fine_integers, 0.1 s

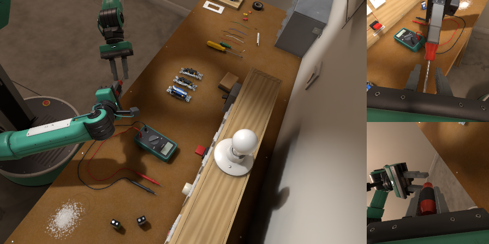R 624 77 151, -32 88 -34, 44 -18 -88, 25. L 597 140 135, 53 -60 -60, -84 -43 -32, 30. Camera 994 -384 895, -12 52 -85, 89 43 14
62442,7679,15106,-18009,-6656,-28,2483,59733,13987,13487,21441,-15561,13006,2990

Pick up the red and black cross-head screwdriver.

62732,7085,15402,-18025,-6738,-128,31,58582,15812,14981,21621,-15394,13052,2990
